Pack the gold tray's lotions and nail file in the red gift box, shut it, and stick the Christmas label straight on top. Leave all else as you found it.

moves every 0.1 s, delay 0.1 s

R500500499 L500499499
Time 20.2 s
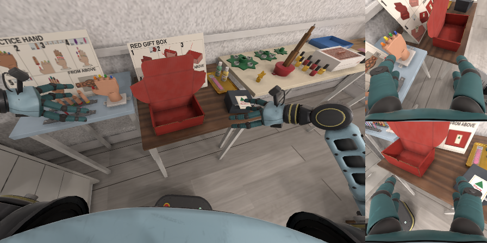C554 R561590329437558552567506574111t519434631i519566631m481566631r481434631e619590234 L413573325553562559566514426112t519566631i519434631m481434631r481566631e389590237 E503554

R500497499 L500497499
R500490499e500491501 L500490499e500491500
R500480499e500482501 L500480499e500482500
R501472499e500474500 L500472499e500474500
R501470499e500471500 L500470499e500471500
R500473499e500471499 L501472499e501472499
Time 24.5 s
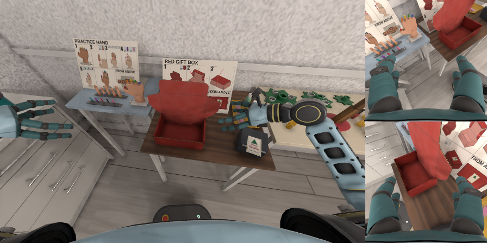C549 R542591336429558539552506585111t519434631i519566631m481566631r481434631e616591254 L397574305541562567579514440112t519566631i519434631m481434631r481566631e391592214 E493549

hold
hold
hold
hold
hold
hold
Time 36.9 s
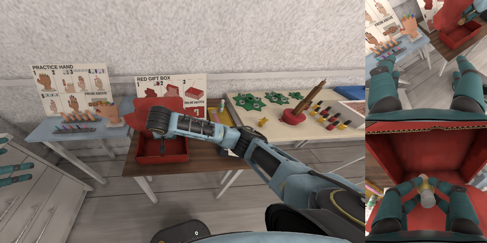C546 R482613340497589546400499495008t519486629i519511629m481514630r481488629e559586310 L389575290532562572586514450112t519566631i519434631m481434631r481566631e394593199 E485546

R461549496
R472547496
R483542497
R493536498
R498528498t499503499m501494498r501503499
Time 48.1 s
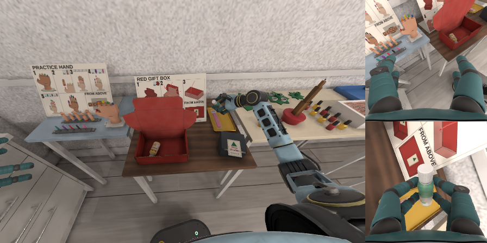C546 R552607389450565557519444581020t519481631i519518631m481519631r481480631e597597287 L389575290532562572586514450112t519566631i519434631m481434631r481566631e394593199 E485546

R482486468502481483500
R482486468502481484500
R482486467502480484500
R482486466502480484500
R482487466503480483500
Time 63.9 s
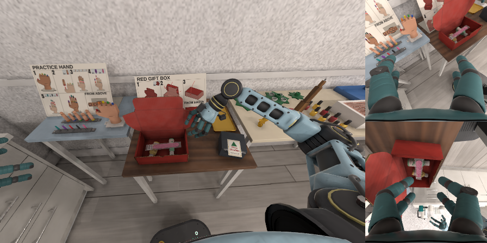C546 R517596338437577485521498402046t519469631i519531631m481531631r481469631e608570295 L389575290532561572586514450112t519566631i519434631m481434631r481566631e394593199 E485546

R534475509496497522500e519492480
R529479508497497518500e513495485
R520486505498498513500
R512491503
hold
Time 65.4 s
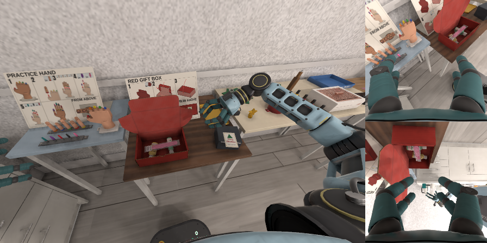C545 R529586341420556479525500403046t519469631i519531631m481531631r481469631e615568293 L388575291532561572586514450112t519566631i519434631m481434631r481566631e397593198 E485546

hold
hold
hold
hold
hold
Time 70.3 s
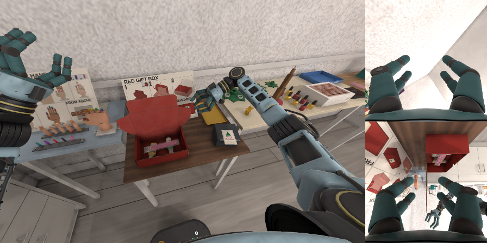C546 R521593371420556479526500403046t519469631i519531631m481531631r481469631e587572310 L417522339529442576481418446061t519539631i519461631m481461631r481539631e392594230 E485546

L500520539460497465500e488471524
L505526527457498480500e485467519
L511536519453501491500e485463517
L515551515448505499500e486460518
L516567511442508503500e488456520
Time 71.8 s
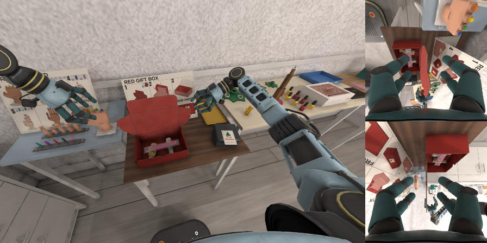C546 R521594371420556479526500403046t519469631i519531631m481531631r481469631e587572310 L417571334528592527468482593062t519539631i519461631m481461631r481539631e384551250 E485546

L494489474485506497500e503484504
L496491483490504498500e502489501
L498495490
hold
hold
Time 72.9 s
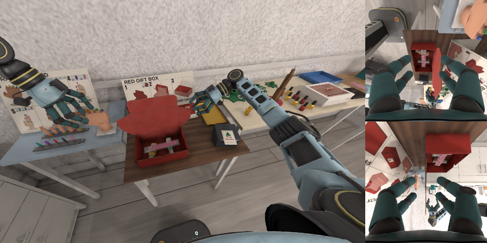C546 R518596370419556480525501403037t519474631i519527631m481527631r481473631e588574309 L419573331533594509475500597053t519534631i519465631m481465631r481535631e387547256 E485546

R484511493t500505500i500495500m500494500r500505500 L530541539502500500500t500495500i500505500m500505500r500495500
R484510494t500505500i500495500m500495500r500505500 L528539534t500495500i500505500m500505500r500495500
R484510494t500505500i500495500m500494500r500505500 L524537526t500495500i500505500m500505500r500495500
R485509495t500505500i500495500m500494500r500505500 L518533517t500495500i500505500m500505500r500495500
R487508495t500505500i500495500m500494500r500505500 L514529509t500495500i500505500m500505500r500495500e508509509
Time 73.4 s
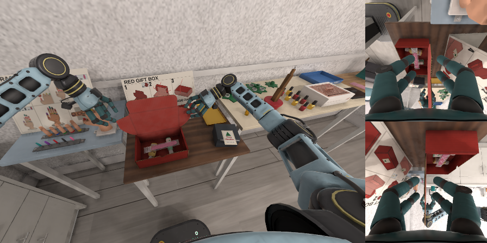C546 R512600367419556481525502403024t519481631i519521631m481520631r481479631e587576308 L429588344533594509476499597040t519527631i519471631m481471631r481529631e394551265 E485546

R491505496t500505500i500495500m500494500r500505500 L511526504t500495500i500505500m500505500r500495500
Rt500505500i500495500m500494500r500505500 L508522502t500495500i500505500m500505500r500495500
Rt500505500i500495500m500494500r500505500 L505515501t500495500i500505500m500505500r500495500
Rt500505500i500495500m500494500r500505500 L503508500t500495500i500505500m500505500r500495500
Rt500505500i500495500m500494500r500505500 L501503499t500495500i500505500m500505500r500495500
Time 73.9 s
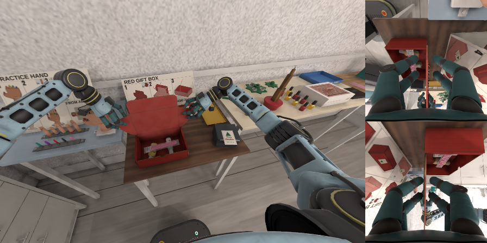C546 R508602367420556481525502403008t519489631i519513631m481511631r481487631e586578308 L434599347533594510475499597024t519519631i519479631m481479631r481521631e396555268 E485546

Rt500501500i500495500m500494500r500505500 Lt500495500i500505500m500505500r500495500
Ri500495500r500505500 Lt500495500i500505500m500505500r500495500
Ri500495500m500499499r500501500 Lt500495500i500505500m500505500r500495500
Rt500503499i500498499m500495498r500503499 Lt500495500i500505500m500505500r500495500
Rt500508497i500492496m500489495r500510495 Lt500495500i500505500m500505500r500495500
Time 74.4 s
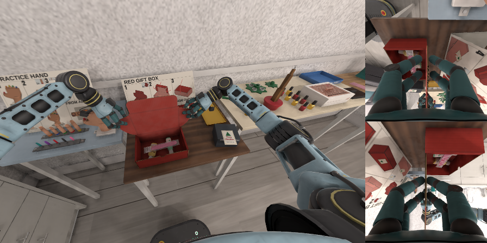C546 R508602367419556481525502403001t519490631i519507631m481507632r481490632e586578308 L434599347533594510475498597009t519511631i519486631m481486631r481514631e396555268 E485546

Rt500512495i500486492m500483491r500517492 Lt500495500i500505500m500505500r500495500
Rt500512494i500484491m500481490r500518491 Lt500500499i500505500m500505500r500495500
Lt500501500i500505500m500505500r500495500
Li500500499m500505500r500499500
Rm500481490 Lt500495498i500506497m500505497r500494497
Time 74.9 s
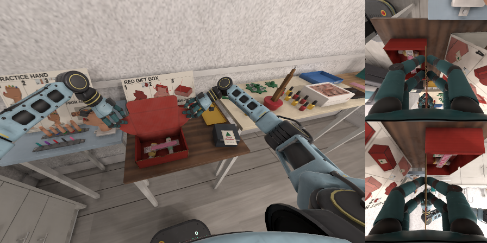C546 R508602367419556481525502403000t519493631i519506630m481506631r481492631e586578308 L434599347533594510475498597001t519509631i519491631m481492631r481509632e396555267 E485546

Lt500490496i500512494m500511494r500487494
Lt500487494i500517491m500516490r500482490
Lm500516491
hold
Li500516492r500484492
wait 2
R500500498500503500500 L500498498500497500500
R501500497500506500500 L500498497500494500500
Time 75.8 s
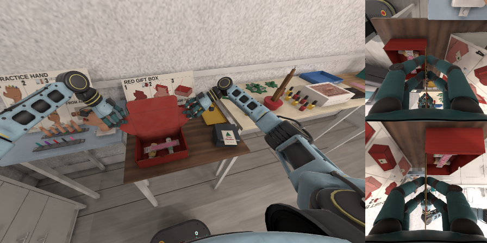C546 R508602367419556481525502403000t519493630i519506630m481505631r481492631e586578308 L434599347533594510475498597000t519507630i519493630m481494630r481508631e396555267 E485546

R501500496500510500500 L501498495500490500500
R501500494500513500500 L501499494500487500500
R501500492500518501500 L502499492500483499500
R501500490500521501500 L503499491500479499500
R501500488500524501500 L505499490500476499500
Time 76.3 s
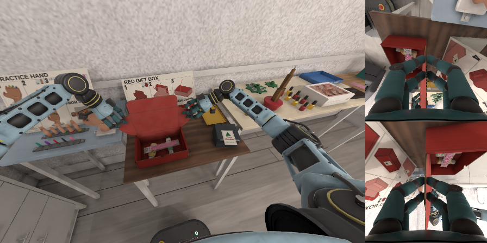C546 R508602366417556492511503401000t519492631i519506630m481505631r481492631e592579304 L434599346531594514462498593000t519507630i519493630m481494630r481507630e394555265 E485546

R500500488499524500500 L505499490500475499500
R500500487499525500500 L506500490500475499500e492497490
R499500488499525501500i500486493 L506500491500475499500e493495491
R498500488499525501500e521487486 L507500492500475499500m500516492r500486493
R497500488499525501500 L508499492500475499500
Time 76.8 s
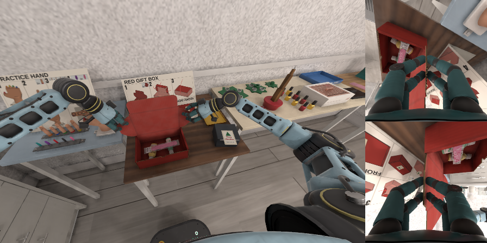C546 R508602362420555523474503404000t519492631i519505630m481506631r481492631e606577294 L436599343524594525431498572000t519507630i519493630m481493630r481507630e389554260 E485546

R496500488499524501500 L509499493500475499500
R495500488500524501500 L509500493500475499500
R494500488500524501500 L509500494500475499500
R493500489500525501500 L510499495501475499500
R493500491499525502500 L510499496501475499500
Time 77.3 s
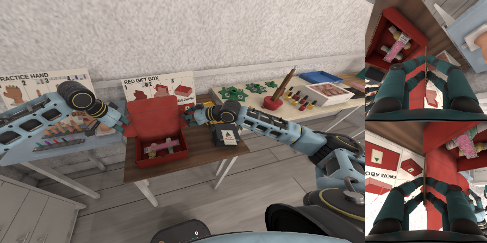C546 R507602359432555548443502418000t519492631i519505630m481505631r481492631e609576292 L439599340515594532410499544000t519507630i519493630m481493630r481507630e389553259 E485546

R492500492500526502500 L510499496500475499500
R492500493500526501500 L510499496500475499500
R491500493500526501500i500487494 L510499497500475499500
R491500494500526501500 L510499498500475500500
R490500494500526501500 L511499498501476500500
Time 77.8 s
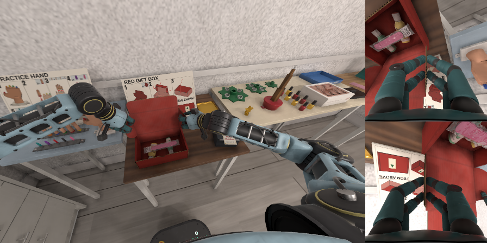C546 R504602356452554569419501442000t519492631i519505630m481505631r481492631e601586294 L443599339503593536401500511000t519507630i519493630m481493630r481507630e391553263 E485546

R491501493502525502500 L511500497503477500500e509496511
R492502491505524503500 L511502494506478500500
R494505488509521504500 L511504491510480501500
R495507486512519505500 L511506488513482501500
R497509485514516506500 L510508486515485502500
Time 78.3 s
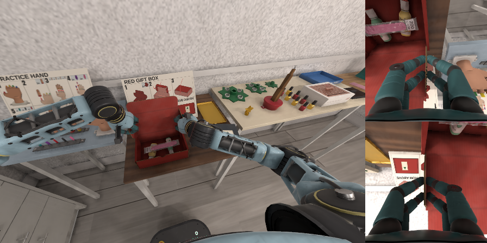C546 R502603353474548584405501470000t519492631i519505630m481506631r481492631e588596294 L447600338491591541402499480000t519507630i519493630m481493630r481507631e394552266 E485546

R499510485516513507500 L509510485517488502500
R500512485518509507500e497514486 L508512484519492503500
R502514485520506507500 L507514483520495503500
R502515486520503507500 L506515484520497503500
R503515487519501506500 L505515485519499504500
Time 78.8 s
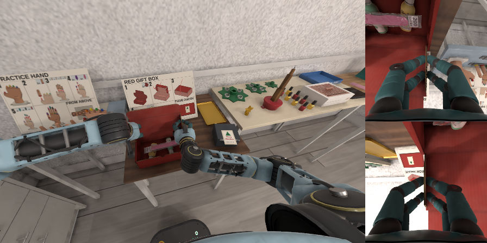C546 R502606349484528595401497484000t519492631i519505630m481506631r481492631e586602290 L449603333481579558406502467000t519507630i519493630m481493630r481507631e393555265 E485546

R503515489518500505500 L504515486518501504500
R503514490516498503500 L503514488516502505500
R503511492513497502500 L501512490513503505500
R503509494510496500500 L500509493509504505500
R503505497506496499500 L500505495505504504500
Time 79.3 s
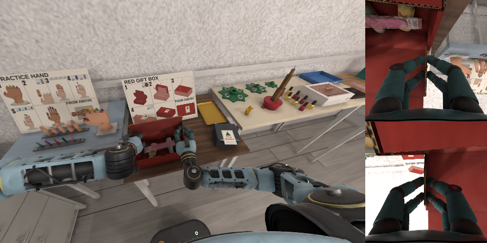C546 R503611344482502598402496482000t519492631i519506630m481506631r481492631e589604285 L451609328478560577405504469000t519507630i519493630m481493630r481507631e392562263 E485546

R502503498503497499500 L499503497
R501501499501498499500 Le499496500
L500500499500501501500
hold
hold
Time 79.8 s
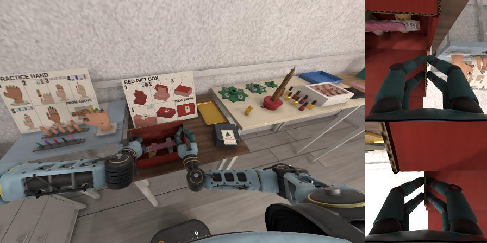C546 R503612344478498598402498478000t519492631i519506630m481506631r481492631e591603284 L450610327479557579404502472000t519507630i519493630m481493630r481507631e391561262 E485546

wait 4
Rm500480489 L501500500
hold
hold
Rt500515493i500483491m500476485r500520489 Lt500491496i500512494m500512494r500489495
Rt500523487i500472481m500465474r500532479 Lt500497499i500504498m500504498r500496498
Rt500527483i500466474m500461466r500537471 Lt500501500i500499500m500499500r500501500
Rm500461466 Lt500503500i500497500m500497500r500503500
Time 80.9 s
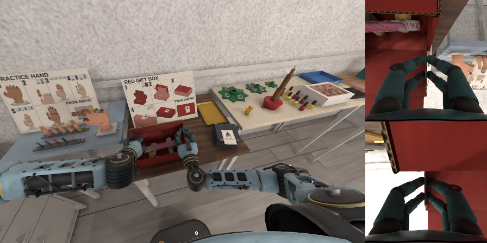C546 R503612344478498598402498478000t519493630i519505630m481505631r481493631e591603284 L451610327479558579404502473000t519508631i519492630m481492631r481508631e391561262 E485546

Ri500466473 Lt500505500i500495500m500495500r500505500
Rm500461466 Lt500517500i500482500m500482500r500517500
Lt500528499i500477501m500476501r500524500
Lt500526498m500480500r500519500
L500500499t500511500
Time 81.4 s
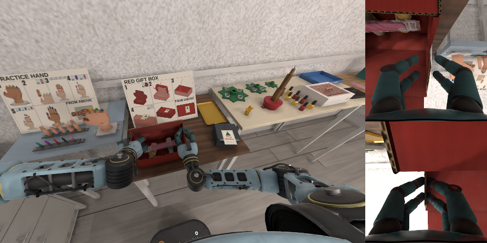C546 R503612344478498598402498478000t519493630i519505630m481505631r481493630e591603284 L451610327479558579404502473046t519534630i519472631m481472631r481529631e391561262 E485546

Lt500499501i500495500
hold
hold
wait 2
L501498498500499500500
L504491488500495500500
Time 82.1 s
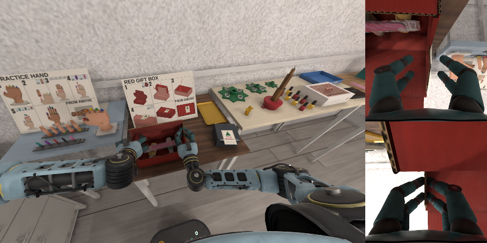C546 R503612344478498598402498478000t519493630i519505630m481505631r481493630e591603284 L451610327479558579404502473050t519533631i519468631m481467631r481533631e391561262 E485546

L507483478500492500500
L511474472497495503500
L514468473495501506500
L515469482492509508500
L516472492491515509500
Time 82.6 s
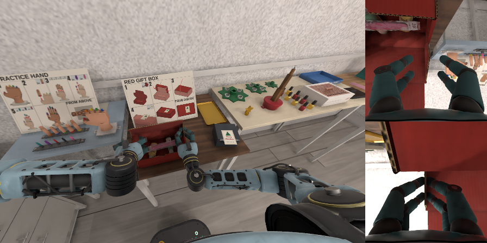C546 R503612344478498598402498478000t519493630i519505630m481505631r481493630e591603284 L454602319474559576405498469050t519533631i519467631m481467631r481533631e394558266 E485546

L515475498490518510500
L514475500490520510500
L512474499490521510500
L511474497490521509500
L510475494490521509500
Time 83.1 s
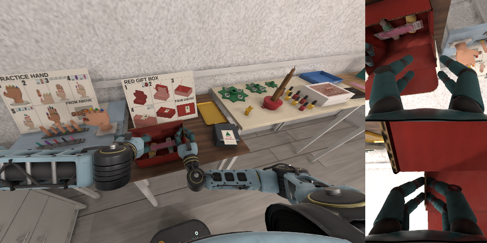C546 R503612344478498598402498478000t519493630i519505630m481505631r481493630e591603284 L459593318483566573402483492050t519533631i519467631m481467631r481533631e394552266 E485546

L509476491490521509500
L507477490490520510500
L506479490490520510500
L506480495490520510500e499483495
L507482500489520510500e502482498
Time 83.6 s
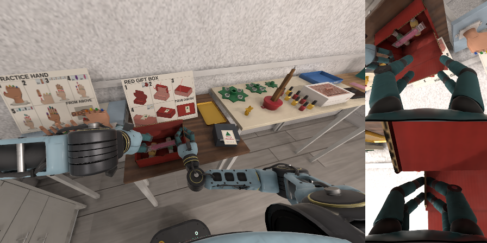C546 R503612344478498598402498478000t518493630i519505630m481505631r481493630e591603284 L463583315495576565408470527050t519533631i519467631m481467631r481533631e392543263 E485546

L508482507489520510500e506485503
L510483511489520510500
L510484514489520511500
L509485517490520511500
Ri500467475 L509486520490520511500
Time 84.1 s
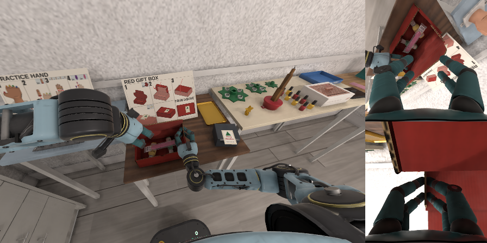C546 R503612344478498598402498478000t518493630i519505630m481505631r481493630e591603284 L467576318499585553425464556050t519533631i519467631m481467631r481533631e396537266 E485546

L509487522490520511500
L509488523490519511500
L509488524490519511500
L510489525490519511500
L511492527490519511500
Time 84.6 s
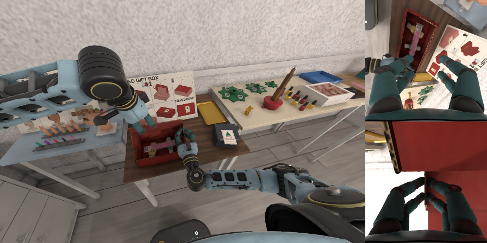C546 R503612344478498598402498478000t518493630i519505630m481505631r481493630e591603284 L470571327499592540449465579050t519533631i519467631m481467631r481533631e405534273 E485546

L515500530491518511500
L519509533492517510500
L521516531494513508500
L519518526497509505500
L513514516499504503500
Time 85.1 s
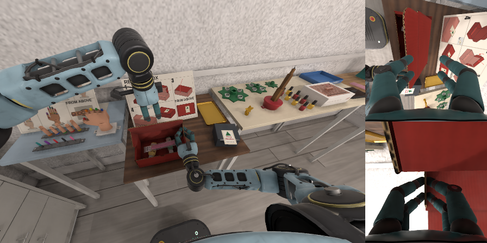C546 R503612344478498598402498478000t518493630i519505630m481505631r481493630e591603284 L476573338494596529472471591050t519533631i519467631m481467631r481533631e417534280 E485546

hold
hold
R500500499
hold
hold
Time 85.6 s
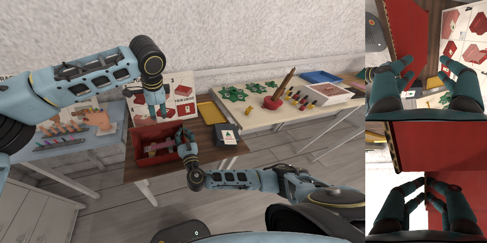C546 R503612344478498598402498478000t518493630i519505630m481505631r481493630e591603284 L479576343493596528476471593050t519533631i519467631m481467631r481533631e422535283 E485546

L501505493500501500500
L503510487499501499500
L504515483498501499500e494504499
L504517482497500499500e494505499
L504520483496500499500e496506500
L504522485495500499500i500499500
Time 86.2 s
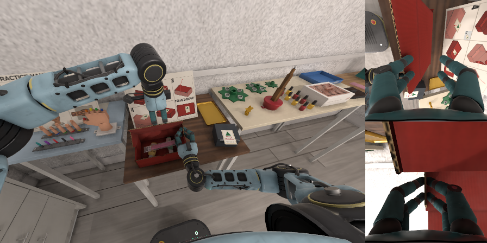C546 R503612343478498598402498478000t519493630i519505630m481505631r481493630e591603284 L480581338494596526477473593049t519533631i519468631m481468631r481533631e420537282 E485546

L503524488495501499500m500498501
L501526491495500499500
L500527495495500499500i500496501m500496501
L499528498494500499500i500495501m500495501
L499527502494500499500i500495501
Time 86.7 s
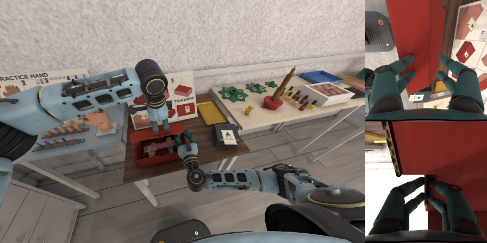C546 R503612343478498598402498478000t519493630i519505630m481505631r481493630e591603284 L481590334495598519477480595048t519533631i519469631m481469631r481533631e419542283 E485546

L498525504495500499500i500495501m500495501
L498518503i500495501
Li500494501m500498501
Lm500501500
Li500497500
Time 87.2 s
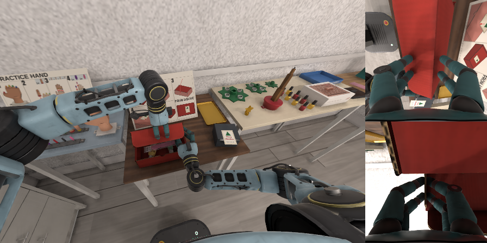C546 R503612344478498598402498478000t519493630i519505630m481505631r481493630e591603284 L481597335497599513476486596052t519533631i519465631m481465632r481533631e420545284 E485546

Li500499500m500502499
Lm500502499
Rt500514493i500481490m500477486r500521489 L500500499i500501500
Rt501500500i500501500m500500499r500501500 L500497498i500502500m500503500
Rt500498500i500502500m500502500r500498500 L500495497
Rt500496500i500504500m500504500r500496500 L500493497i500502500
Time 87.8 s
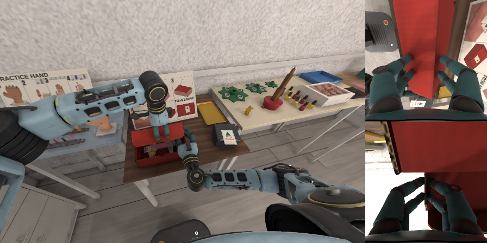C546 R503612344478498598402498478000t519491631i519507631m481507631r481492631e591603284 L481597335497599514477486596053t519533631i519464631m481466631r481533631e420545284 E485546

Rt500492500i500509500m500510500r500492500 L500494497i500503499
Rt500492499i500509500m500511499r500491499 L500495498
R501500492t500493500m500507500r500494500
R504500479t500498500r500498500 L500498499i500502500
R513501470499499500500t500501500 L500499499500500500500i500501500
